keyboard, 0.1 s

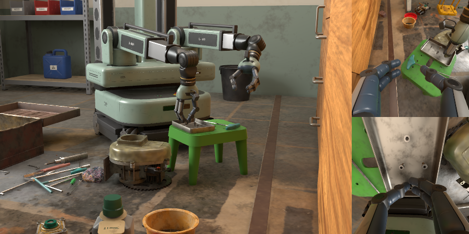R 44 367 1667, -2 98 17, -89 7 -46, 0, tips 0 -9 146, 12 4 145, -12 9 147. L 263 245 1697, -33 68 -65, -89 0 46, 40, tips 0 29 145, 12 -28 147, -12 -28 147. Camera 585, 0 21 98, 100 0 0

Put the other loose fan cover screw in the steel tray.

R> thumb 0 -3 1 middle 0 2 1 L> x1
